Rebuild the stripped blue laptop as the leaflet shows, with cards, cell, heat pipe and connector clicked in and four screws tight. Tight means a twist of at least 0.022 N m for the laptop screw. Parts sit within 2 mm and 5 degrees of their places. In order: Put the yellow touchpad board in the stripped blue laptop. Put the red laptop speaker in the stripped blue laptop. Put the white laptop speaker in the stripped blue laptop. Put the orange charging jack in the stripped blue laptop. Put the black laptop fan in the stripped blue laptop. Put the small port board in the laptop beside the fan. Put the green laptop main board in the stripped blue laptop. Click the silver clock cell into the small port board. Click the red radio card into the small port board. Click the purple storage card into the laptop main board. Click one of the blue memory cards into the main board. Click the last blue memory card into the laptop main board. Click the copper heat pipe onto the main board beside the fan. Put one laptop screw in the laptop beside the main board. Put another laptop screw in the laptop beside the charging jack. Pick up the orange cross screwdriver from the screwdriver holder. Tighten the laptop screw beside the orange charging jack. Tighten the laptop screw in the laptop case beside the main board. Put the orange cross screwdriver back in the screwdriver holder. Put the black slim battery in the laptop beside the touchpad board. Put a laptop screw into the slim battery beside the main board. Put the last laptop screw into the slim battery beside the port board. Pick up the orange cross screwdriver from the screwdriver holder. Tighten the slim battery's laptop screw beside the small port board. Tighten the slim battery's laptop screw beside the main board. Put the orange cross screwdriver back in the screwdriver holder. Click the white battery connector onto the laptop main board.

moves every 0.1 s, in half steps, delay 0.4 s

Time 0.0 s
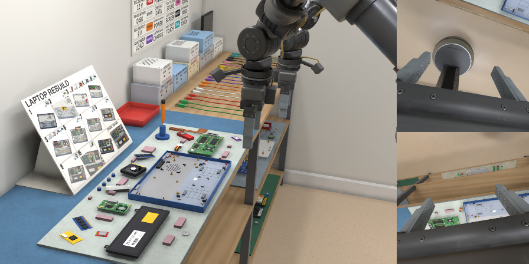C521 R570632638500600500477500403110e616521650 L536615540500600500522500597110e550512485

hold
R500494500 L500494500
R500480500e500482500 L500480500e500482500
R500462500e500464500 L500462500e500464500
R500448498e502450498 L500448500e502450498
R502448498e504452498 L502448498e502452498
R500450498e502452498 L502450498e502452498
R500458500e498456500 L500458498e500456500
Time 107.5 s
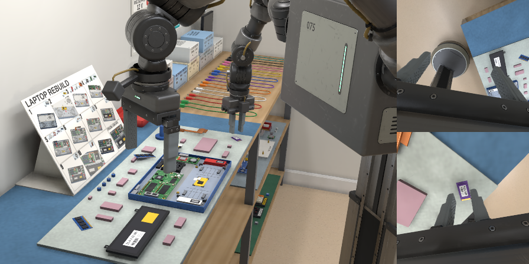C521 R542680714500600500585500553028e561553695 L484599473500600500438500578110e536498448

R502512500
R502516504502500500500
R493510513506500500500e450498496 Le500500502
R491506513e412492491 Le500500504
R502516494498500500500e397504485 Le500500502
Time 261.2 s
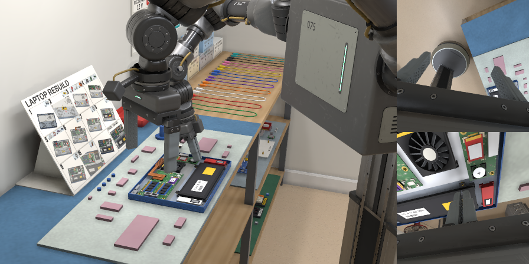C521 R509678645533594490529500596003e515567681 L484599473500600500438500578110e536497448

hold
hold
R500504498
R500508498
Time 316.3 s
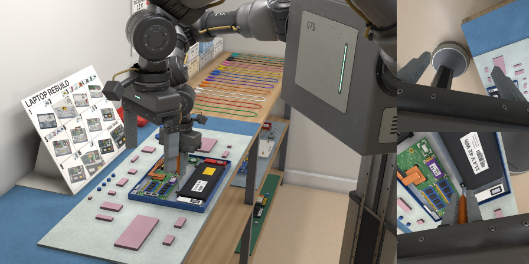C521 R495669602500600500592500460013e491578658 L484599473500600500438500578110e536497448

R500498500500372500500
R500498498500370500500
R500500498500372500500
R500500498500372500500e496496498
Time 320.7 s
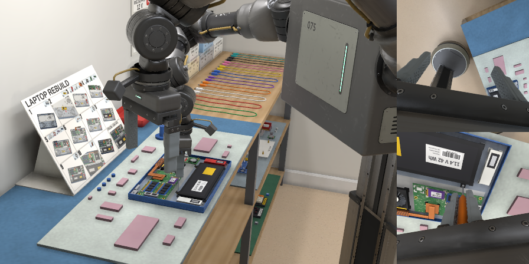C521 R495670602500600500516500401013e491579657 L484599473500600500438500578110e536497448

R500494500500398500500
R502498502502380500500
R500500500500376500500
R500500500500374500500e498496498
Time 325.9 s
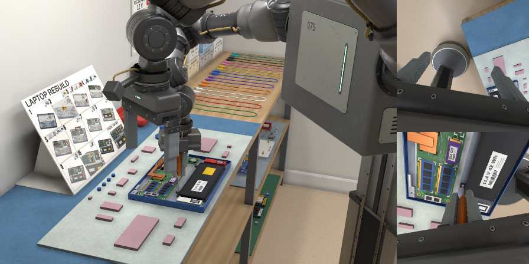C521 R494670602500600500598500521013e492580658 L484599472500600500438500578110e536497448

R502510500500578500500
R502510500500580498500
R500510500498582498500
R502510500498582498500
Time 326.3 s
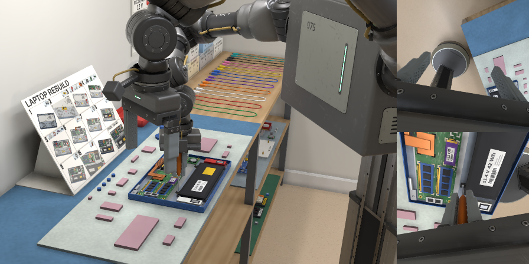C521 R495670602500600500600500507013e492579658 L484599472500600500438500578110e536497448

R502510500500582500500
R502510498500578500500
R500510500500562498500
R498500500500500500500
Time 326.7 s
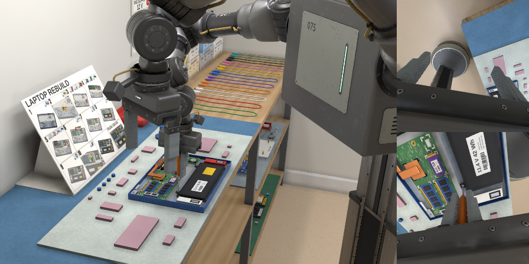C521 R495670602500600500589500454013e492579658 L484599472500600500438500578110e536497448

hold
hold
hold
hold
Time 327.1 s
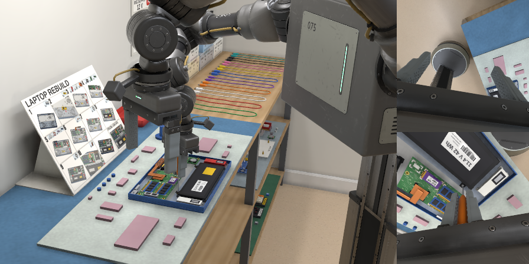C521 R495670601500600500560500420013e492580658 L485599472500600500438500578110e536497448

R502498500
R500486500e494482502
R500470502e490466499
R497460512500498500500e495452512
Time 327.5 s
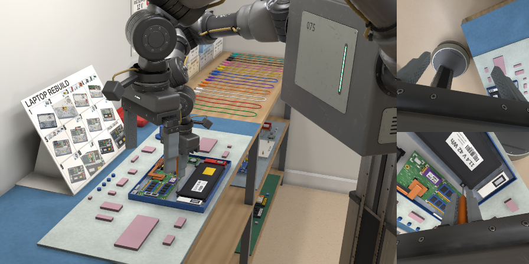C521 R494670602499600500569501427013e492580658 L484599473500600500438500578110e536497448

R496460530500494500500e510448527
R491472559500488500500
R487484589500482498500
R481494615500476498500
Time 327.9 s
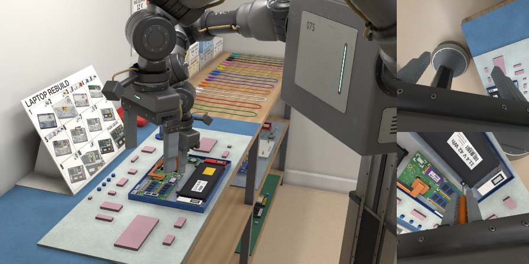C521 R494666602499600500569501428013e491577658 L484599473500600500438500578110e536497448

R477494629500474500500
R479494635500474502500
R479494633500472502500
R479494633502472500500
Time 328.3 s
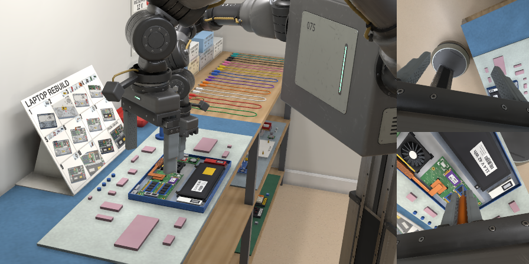C521 R492661615500600500576500434013e498569668 L484599472500600500438500578110e536497448

R477494631502472500500
R477494633502472500500
R477494631500472500500
R477494633500472500500
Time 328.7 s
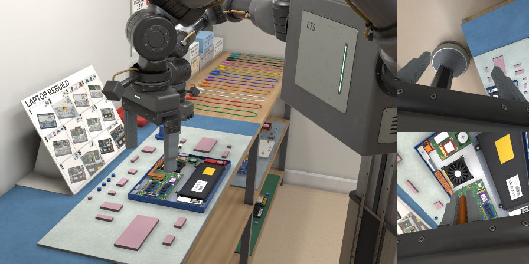C521 R488660642500600499586500450013e519563683 L484599473500600500438500578110e536497448

R477492633502472500500
R479492633502472500500
R479494631502472500500
R480500623502474502500
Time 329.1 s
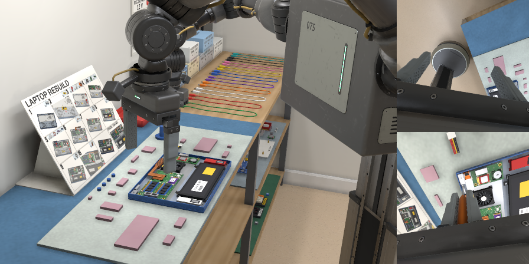C521 R483659668500600499594499467013e531559689 L484599473500600500438500578110e536497448

R481504609502476500500
R485510581502482500500
R490514549502488500500
R494510522
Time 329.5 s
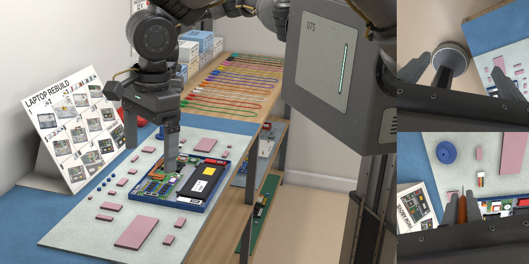C521 R479658695500600499599499485013e532558690 L484599473500600500438500578110e536497448

R498504506
hold
hold
hold
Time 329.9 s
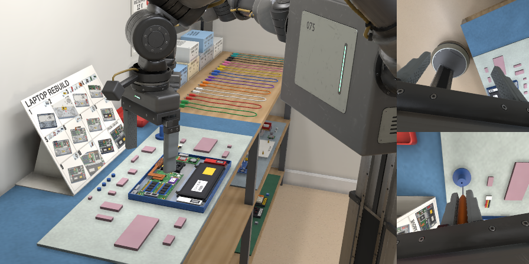C521 R477660710500600500600500497013e527561687 L484599473500600500438500578110e536497448

hold
R500502498
R500506498498498500500
R500512498
R500514500
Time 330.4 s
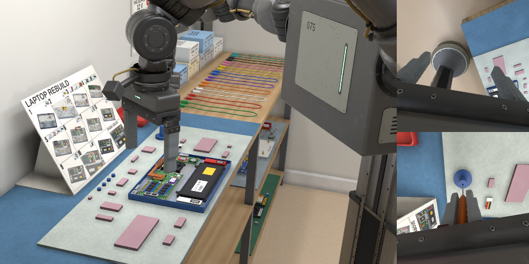C521 R477660710500600500600500497013e526562687 L484599473500600500438500578110e536497448

R498514498
R500510498
R500506500
R500504500500492500500
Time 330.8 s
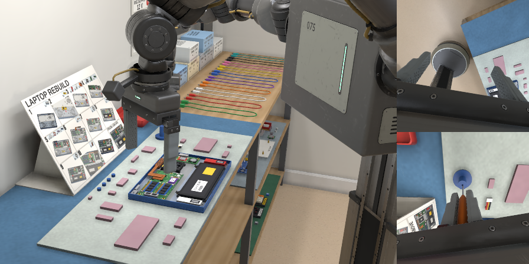C521 R477662710500600499600500498013e525562687 L484599473500600500438500578110e536497448

R500504500500452500500
R500502500500406500500
R498502500500380500500
R498500498500376502500
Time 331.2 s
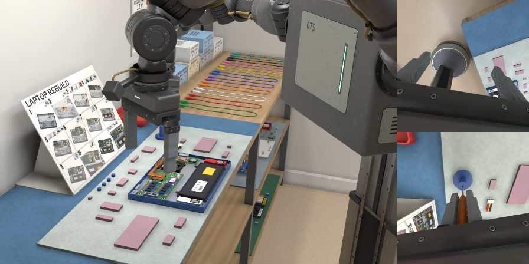C521 R477664710500600499600500498013e524563686 L484599473500600500438500578110e536497448

R500500498500374502500
R500500498500382502500
R500500500500422500500
hold
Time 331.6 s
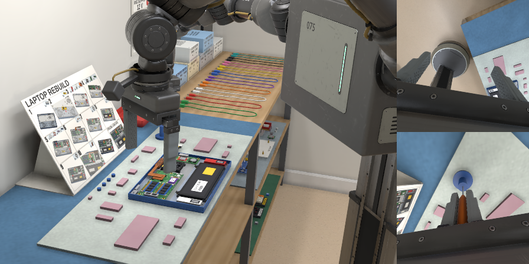C521 R476665710501600500582500557013e524563686 L484599473500600500438500578110e536497448

R500500500500494500500
hold
hold
R500506500
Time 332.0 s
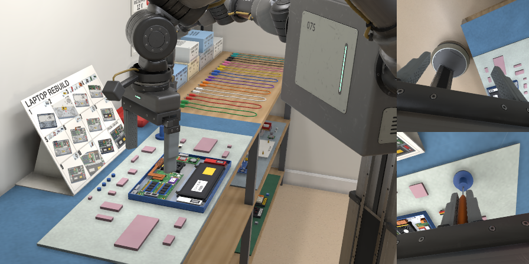C521 R476665710500600500529500596013e524563686 L484599473500600500438500578110e536497448

R500514500
R500524498
R500532498
R500530498
